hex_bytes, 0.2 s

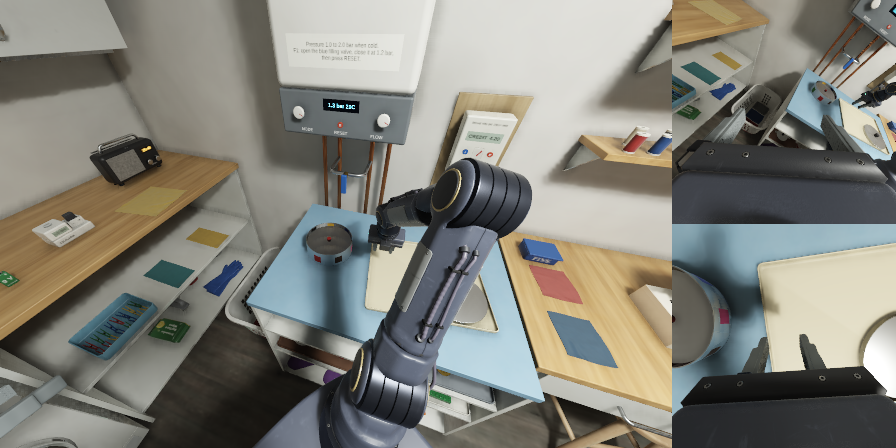R 169 597 544, 7 95 29, 97 0 -24, 44. L -454 400 82, 14 41 90, 93 -35 1, 110. Base. Head -41 41. Camera 1488, 0 66 75, 100 0 0

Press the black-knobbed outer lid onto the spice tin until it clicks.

76BA517E87AB7E7924938800800800800800800000800800800800800
